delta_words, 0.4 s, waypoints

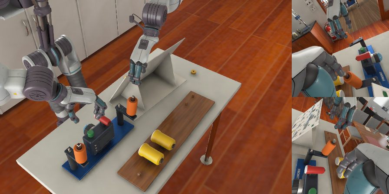R -221 794 712, 1 100 2, 92 -1 38, 56, tips 22 20 153, 34 96 154, 9 96 154. L -27 775 923, 0 100 -1, 34 1 94, 56, tips 22 -20 153, 34 -96 155, 9 -97 154. Base. Camera 1080, 0 70 71, 100 0 0

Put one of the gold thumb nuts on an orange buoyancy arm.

R right 51 up 16 away 143 tipaway 0 open 1t500500500i500500500m500500500 L right 96 up 3 away 120 ccw 15 close 1t500500500i500499500m500500500 B500500500
